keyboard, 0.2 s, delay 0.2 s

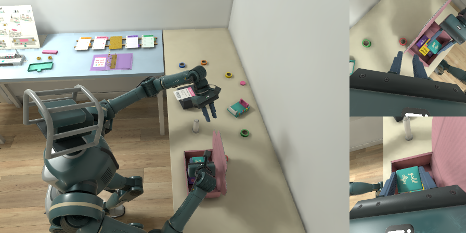R 108 980 551, -5 62 79, 100 -1 6, 54. L 165 841 693, 33 83 -45, -83 3 -56, 26. Base. Camera 1090, 0 77 64, 100 0 0

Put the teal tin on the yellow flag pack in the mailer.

R> d1 f25 x6
